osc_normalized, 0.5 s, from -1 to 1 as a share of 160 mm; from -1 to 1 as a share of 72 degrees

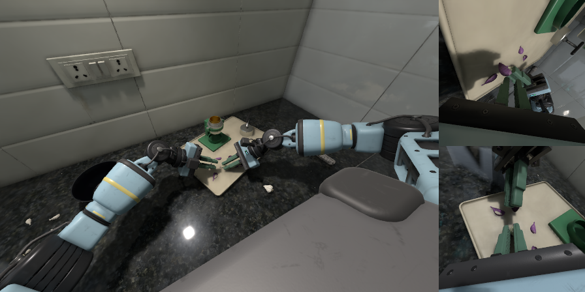R 490 -233 27, 31 73 -61, 93 -8 37, 10. L 499 -181 56, -20 -84 -51, 33 -55 77, 12. Base. Head -27 45. Camera 167 -37 514, 63 -32 -71, -46 -89 0

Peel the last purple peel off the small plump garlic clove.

[-0.009, -0.003, -0.024, 0.000, 0.000, 0.000, 0.87, 0.000, 0.000, 0.000, 0.000, 0.000, 0.000, 0.78, 0.000, 0.000, 0.000, 0.000, 0.000]
